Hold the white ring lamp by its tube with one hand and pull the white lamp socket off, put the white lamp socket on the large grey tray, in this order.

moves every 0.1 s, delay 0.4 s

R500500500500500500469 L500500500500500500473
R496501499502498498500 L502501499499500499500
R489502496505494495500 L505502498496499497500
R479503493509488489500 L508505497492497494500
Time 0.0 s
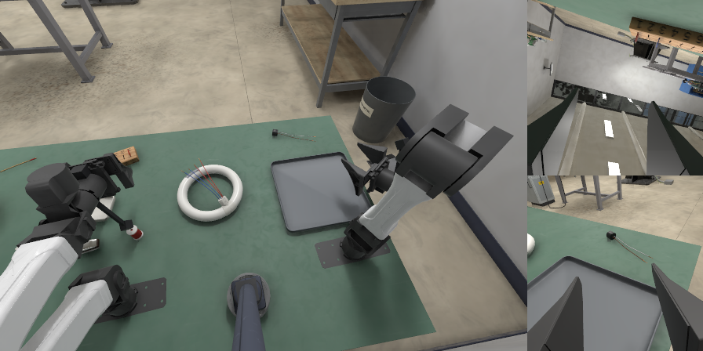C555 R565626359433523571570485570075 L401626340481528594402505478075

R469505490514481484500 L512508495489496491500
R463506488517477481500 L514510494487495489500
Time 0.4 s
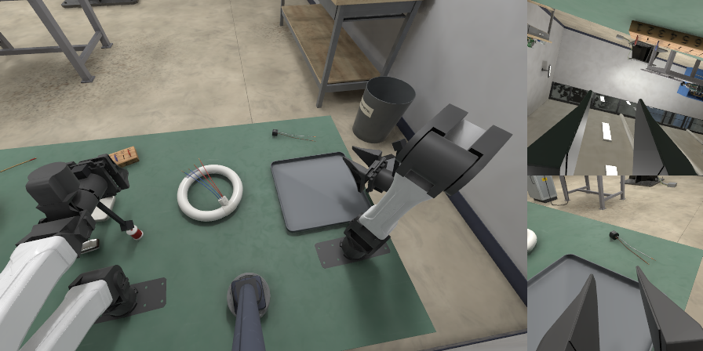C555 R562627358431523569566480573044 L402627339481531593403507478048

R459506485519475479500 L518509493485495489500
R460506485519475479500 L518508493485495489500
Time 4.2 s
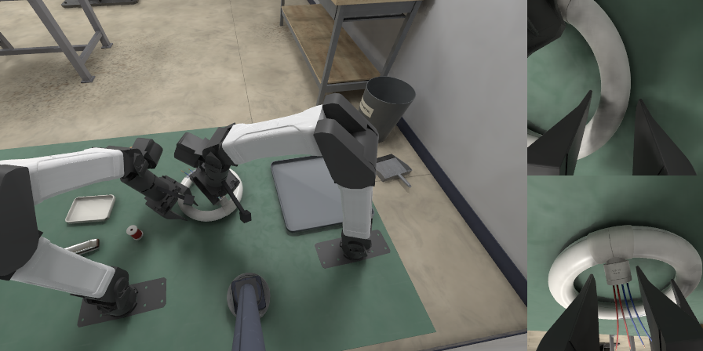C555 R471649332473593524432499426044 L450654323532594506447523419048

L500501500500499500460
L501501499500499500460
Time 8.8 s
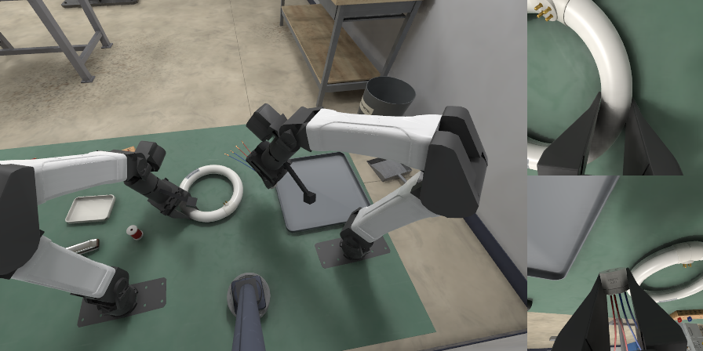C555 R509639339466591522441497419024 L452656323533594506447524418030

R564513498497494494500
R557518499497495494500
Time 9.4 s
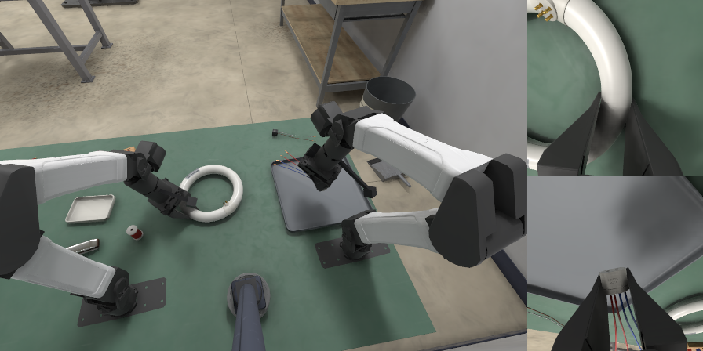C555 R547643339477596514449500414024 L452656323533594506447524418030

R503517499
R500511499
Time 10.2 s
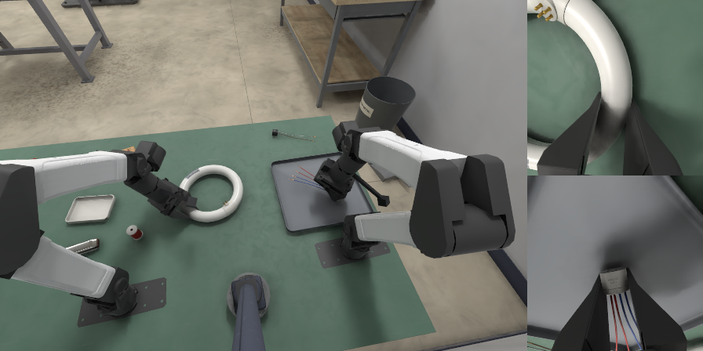C555 R559656339480597511452500412024 L452656323533594506447524418030

hold
hold
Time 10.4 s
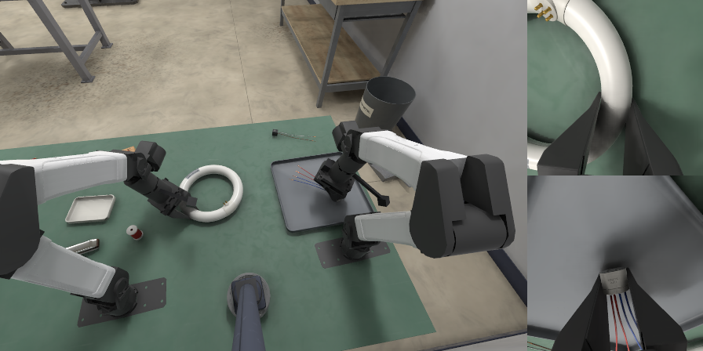C555 R559656339480597511452500412024 L452656323533594506447524418030

R500498501 L499497500
R501492501 L497490499
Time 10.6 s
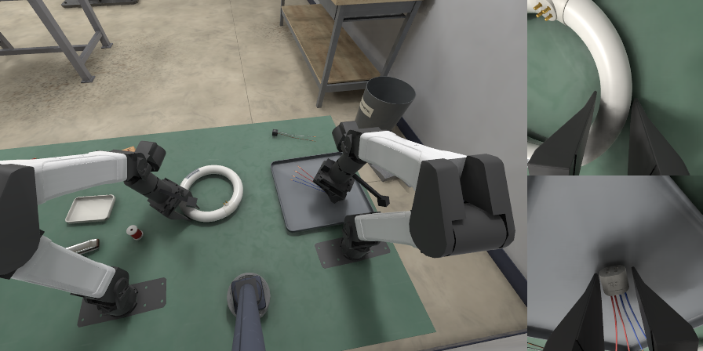C555 R559657339480597511452500412035 L452656322533594506447524418039

R502481500 L494479496
R503470498 L491467491
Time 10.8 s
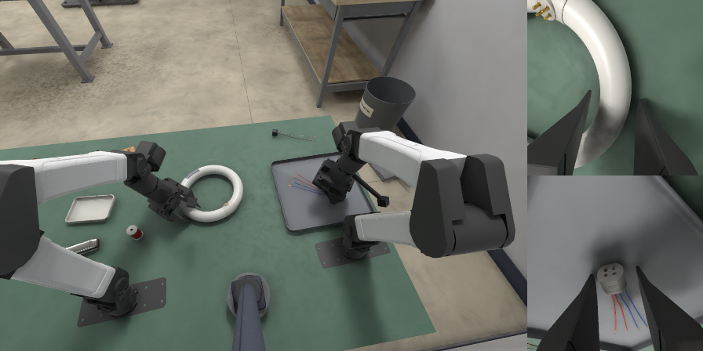C555 R559657338480597510452500412044 L452656322533594506447524418050

R503461495 L487459484
R501456492 L484455475
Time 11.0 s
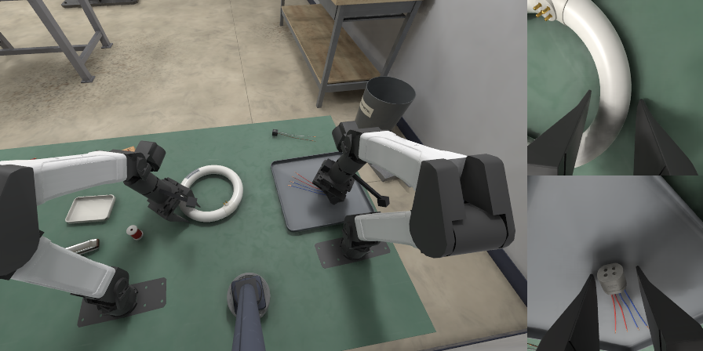C555 R559656338480597510452500412044 L451655322533594506447524418050

R500458491 L484460472
R499466492 L488470475
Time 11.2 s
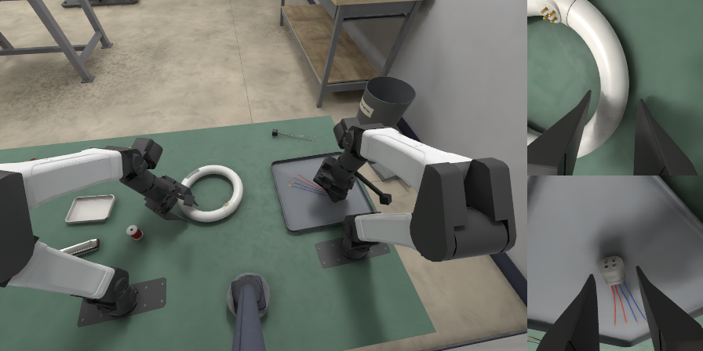C555 R559652339480597511452500412044 L450650321533594506447524418050

R499478495 L492482483
R499489497 L496491491
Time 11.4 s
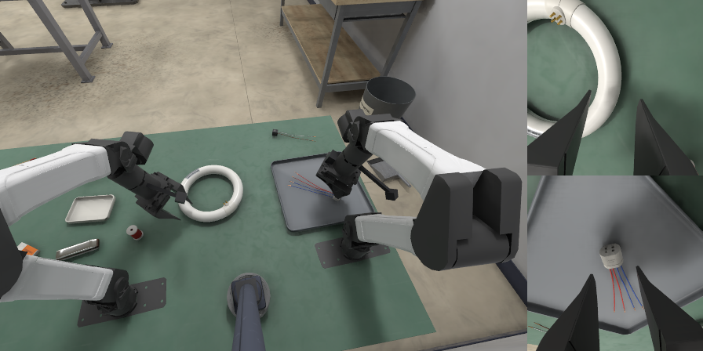C555 R559644338480597511452500412044 L448642318532594507447524418050

hold
hold
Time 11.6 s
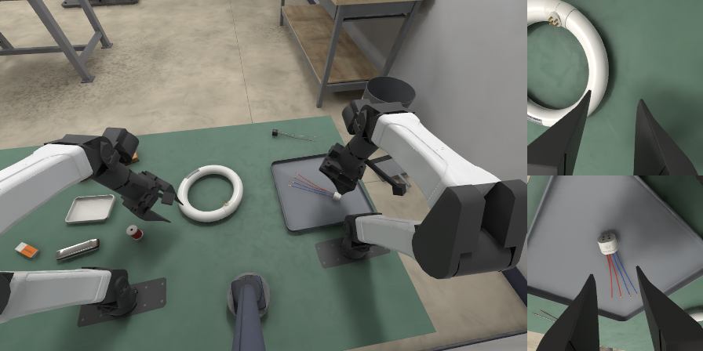C555 R559637336480597511452500412044 L445635313532594506447524418050

hold
hold
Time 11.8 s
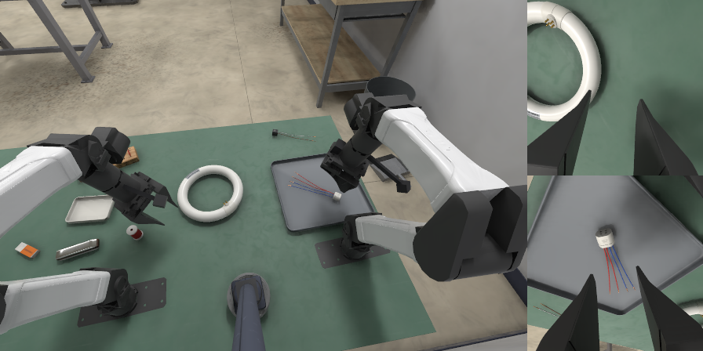C555 R559633335480597511452500412044 L444632310532595506447523418050

hold
hold
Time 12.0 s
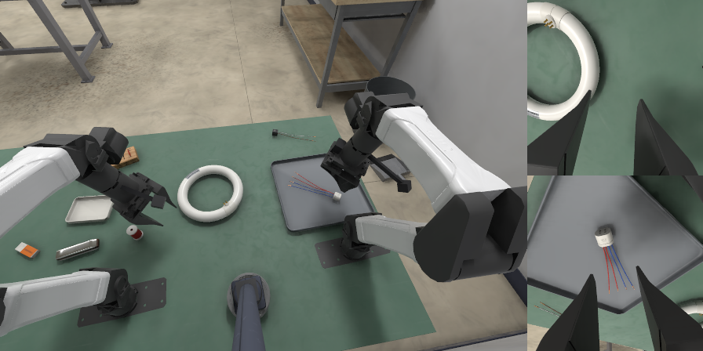C555 R559633335480597511452500412044 L443632310532595506447523418050

hold
hold
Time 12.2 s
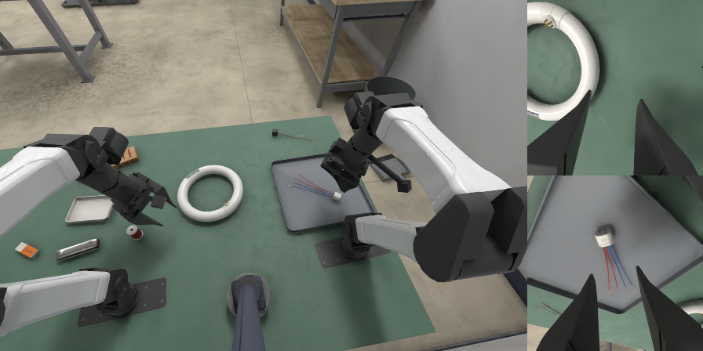C555 R559633335480597511453500412044 L443632310532595506447523418050

hold
hold
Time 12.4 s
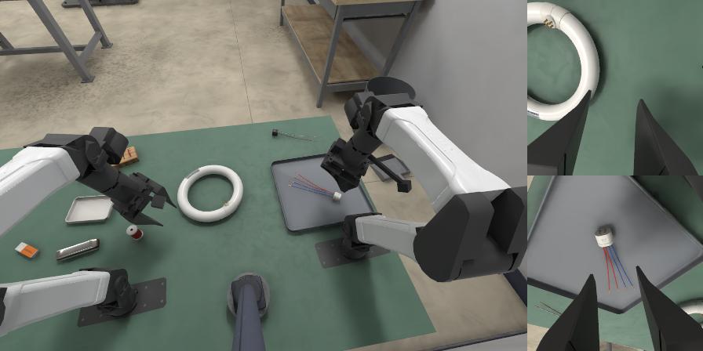C555 R559633335480597511453500412044 L443632310532595506447523418050

hold
hold
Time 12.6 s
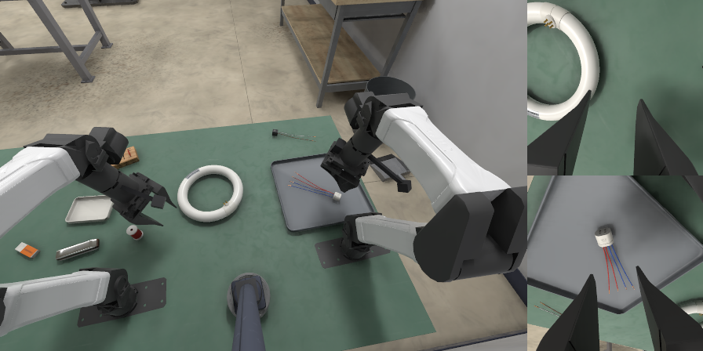C555 R559633335480597511453500412044 L443632310532595506447523418050

hold
hold
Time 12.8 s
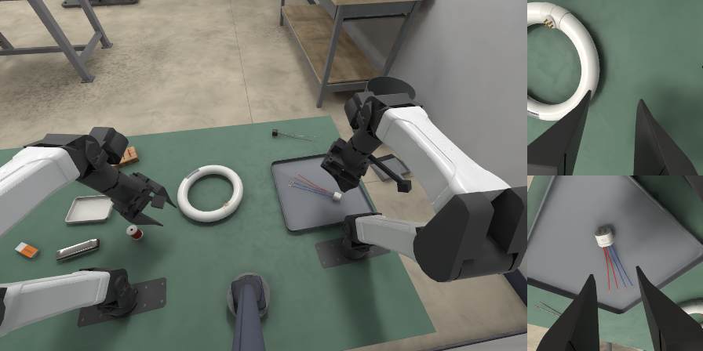C555 R559633335480597511453500412044 L443632310532595506447523418050

hold
hold
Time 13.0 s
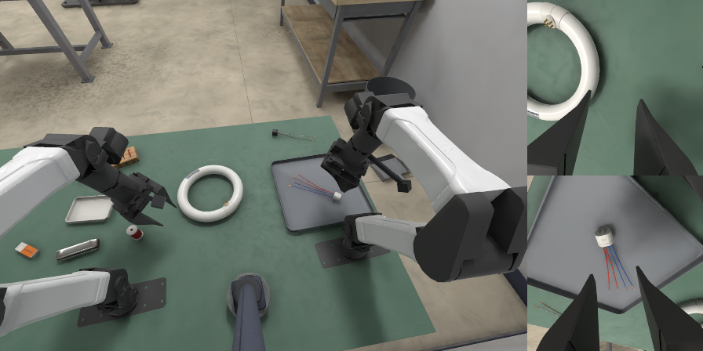C555 R559633335480597511453500412044 L443632310532595506447523418050

hold
hold
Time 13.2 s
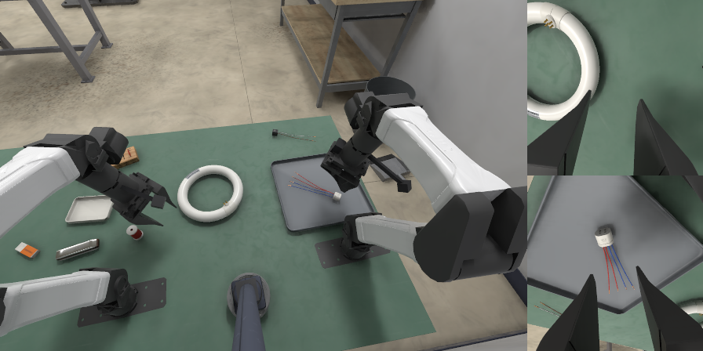C555 R559633335480597511453500412044 L443632310532595506447523418050

done
